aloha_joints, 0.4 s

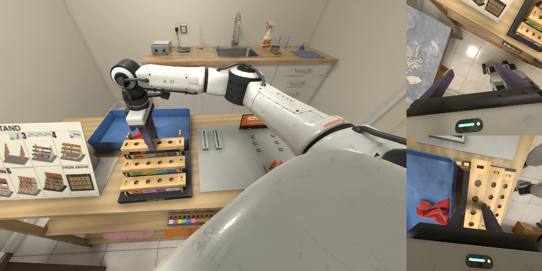R joints 87 22 -84 75 -94 94 -4, 541 -109 167, 0 1 -100, -84 54 0, 47. L joints 115 68 -87 111 -71 110 -133, 380 330 324, 0 0 -100, 0 -100 0, 128. Torso joints 391. Base. Head -37 45. Camera 135 -49 563, 56 -43 -71, -60 -80 0
[2.003, 1.179, -1.526, 1.929, -1.246, 1.921, -2.329, 1.00, 1.521, 0.376, -1.458, 1.305, -1.635, 1.647, -0.078, 0.37, 0.391, 0.000, 0.000, 0.000, -0.647, 0.786]

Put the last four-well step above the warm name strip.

[2.003, 1.179, -1.526, 1.929, -1.246, 1.921, -2.329, 1.00, 1.506, 0.377, -1.466, 1.306, -1.646, 1.629, -0.079, 0.29, 0.391, 0.000, 0.000, 0.000, -0.646, 0.786]
